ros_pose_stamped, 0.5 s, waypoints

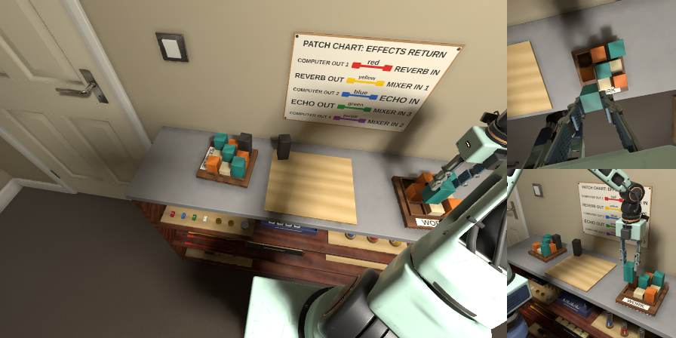R 425 -312 1019, -1 0 -100, 6 -100 0, 39. Base. Camera -8 147 1569, 58 10 -81, 16 -99 0
pose: {position: {x: 0.4253, y: -0.3117, z: 1.0194}, orientation: {x: 0.999, y: 0.032, z: -0.003, w: 0.000}}
gripper: {position: 0.0388}
base: {forward: 0.0000, left: 0.0000, turn_left: 0.000}

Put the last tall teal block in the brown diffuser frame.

pose: {position: {x: 0.4257, y: -0.3112, z: 0.9513}, orientation: {x: 0.999, y: 0.032, z: -0.003, w: 0.000}}
gripper: {position: 0.0291}
